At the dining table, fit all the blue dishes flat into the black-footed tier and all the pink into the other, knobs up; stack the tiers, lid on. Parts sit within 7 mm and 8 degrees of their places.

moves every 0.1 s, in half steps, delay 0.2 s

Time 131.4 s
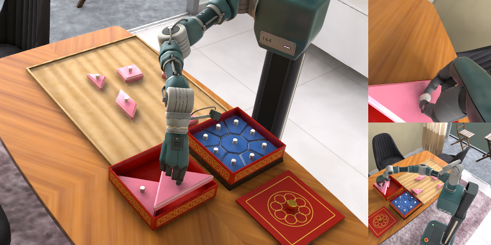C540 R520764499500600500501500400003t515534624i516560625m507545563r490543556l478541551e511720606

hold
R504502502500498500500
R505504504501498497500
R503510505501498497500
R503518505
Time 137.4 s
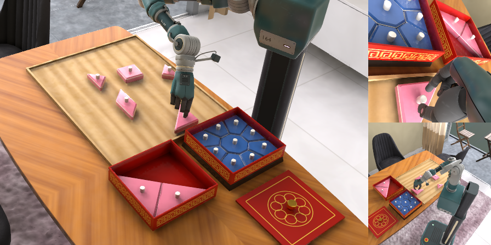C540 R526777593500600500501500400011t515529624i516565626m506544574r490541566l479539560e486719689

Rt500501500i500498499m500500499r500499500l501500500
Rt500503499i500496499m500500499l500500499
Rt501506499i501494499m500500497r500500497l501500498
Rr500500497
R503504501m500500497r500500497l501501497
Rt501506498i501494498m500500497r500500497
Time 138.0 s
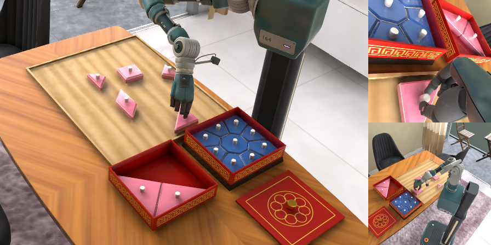C540 R526779593500600500501500400004t515533624i516558624m506544572r490540564l479539558e486719689

Rt500507498m500500497l500500498
Rm500500497r500500497l500500498
Rm500500497r500501497l500500498
R501502502
R501500502m500500497r500501498l500501498
R503496501
R503484501
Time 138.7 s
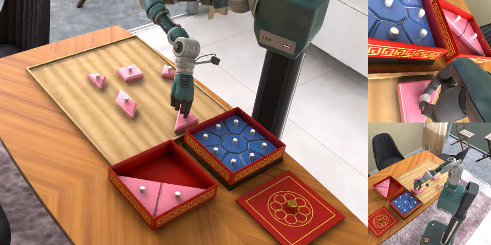C540 R526779593500600500501500400003t515533623i516558624m506544566r490541558l479540553e486719689

R502468499m500501498r499501499l500501499
R502446496500496500500
R501430490502492499500
R498436478502482499500r500502499e493474485
R494452466500472500500e493482474
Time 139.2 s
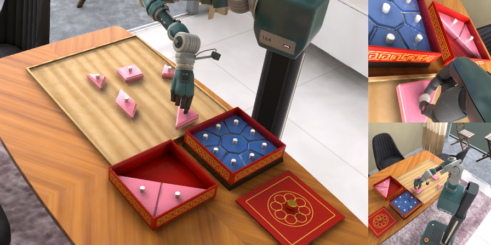C540 R525770592500600500503500400004t515533624i516558624m506545563r490542556l478542551e485716689

R493468459500464500500e493492467
R493480457500462500500e492496465
R492488455500462500500
R492494455500462500500
R492498455499462498500
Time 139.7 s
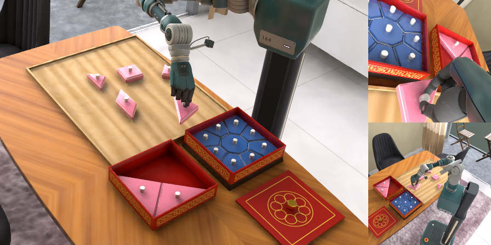C540 R523761584500600501527501404004t515533624i516558624m507545562r490543556l478542551e484714682

R492498458497462499500t502506499
R492500458498462501500
R492500455498462501500
R492500455500462500500
R492500458500462500500
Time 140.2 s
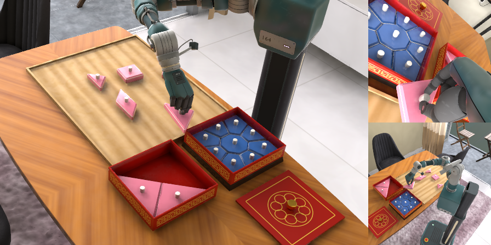C540 R520760572500600500558500419004t516533624i516558624m507545562r490543556l478542551e483717668

R492502458500462500500
R493502457499462503500
R493502457499460503500
R491500456500460500500
R491500456500462500500
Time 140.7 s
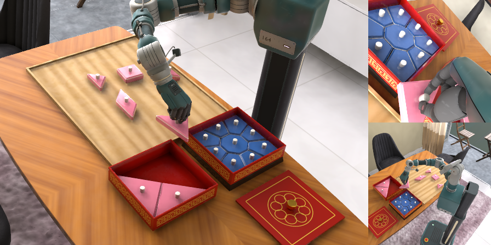C540 R517760560500600500582500443004t516533624i516558624m507545562r490543556l478542551e485720651

R493500457500462500500
R495502458500462500500
R493502457501462502500
R491508460499466503500
R494514466499470503500
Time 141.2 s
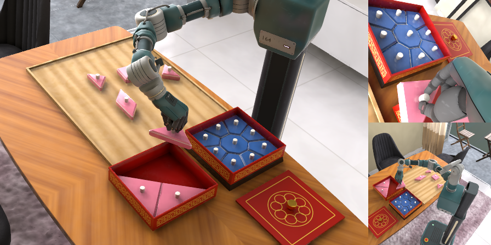C540 R515760548501600500597499476004t516533624i516558624m507545562r490543556l478542551e492720631

R498522478500478500500
R501524487500486500500
R500516496
Rt500507498i501493498
hold
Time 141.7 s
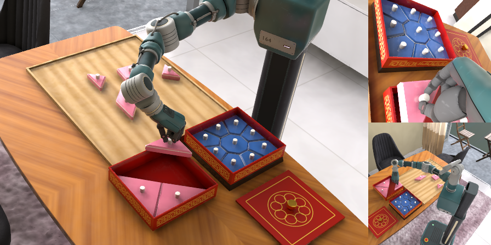C540 R513764540501600501600499500004t516533624i516558624m507545562r490543556l478542551e502719616

hold
R503502501498498501500
R502504499498496501500
R502510499498496501500e505492492
R502518499498496501500e505494492
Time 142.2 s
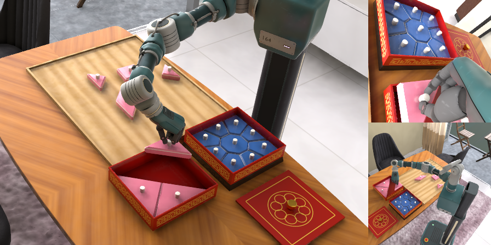C540 R512764540500600500600500501004t515533624i516558625m507545562r490543556l478542551e502719615

R501526502
R503534501
R503538501
R504538502
R502530503
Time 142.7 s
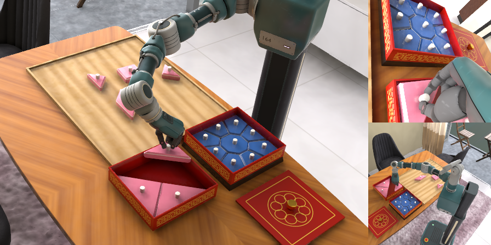C540 R512770540500600499600500503004t515533624i516558625m507545562r490543556l478542551e503720614

R501526502
R503518501
R503512501
R503506501
hold
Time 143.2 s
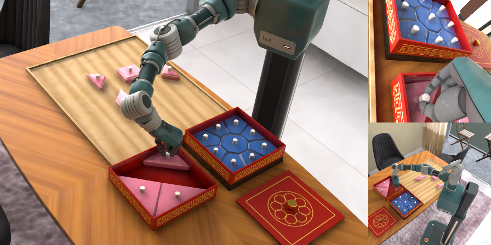C540 R512778540500600499600500503004t515533624i516558625m507545562r490543556l478542551e504724614

hold
Rt500503499i500497499
Rt500499500i500499500
Ri500501500
Rt500499500i500502500
Rt500498500i500502500
Rt500498500i500502500
Ri500502500m500500501
Rt500499500i499503500m500500502r500499502l500500503
R503492501t500499500m500499507r500498506l500499503
R503478501i499502500m500499505r500498504l501498506
